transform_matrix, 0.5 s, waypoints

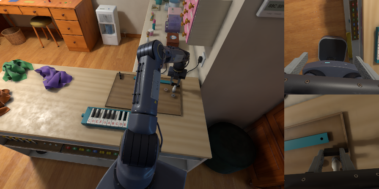R 36 -763 830, 0 0 -100, -100 -7 0, 36. L 375 42 1175, 0 0 -100, 0 -100 0, 110. Base. Head -68 52. Camera -1 -73 1535, 23 -57 -79, -93 -37 0
right matrix: 0.071 -0.997 -0.002 0.036 -0.997 -0.071 -0.004 -0.763 0.004 0.002 -1.000 0.830; gripper: 0.036
left matrix: 1.000 0.000 -0.002 0.375 0.000 -1.000 0.002 0.042 -0.002 -0.002 -1.000 1.175; gripper: 0.110
base: 0.000 0.000 0.000
head: -1.190 0.903

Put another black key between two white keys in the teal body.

right matrix: 0.373 -0.928 -0.014 0.077 -0.928 -0.373 -0.006 -0.694 0.001 0.015 -1.000 0.900; gripper: 0.000
left matrix: 1.000 0.000 -0.001 0.375 0.000 -1.000 0.000 0.043 -0.001 0.000 -1.000 1.175
base: 0.000 0.000 0.001
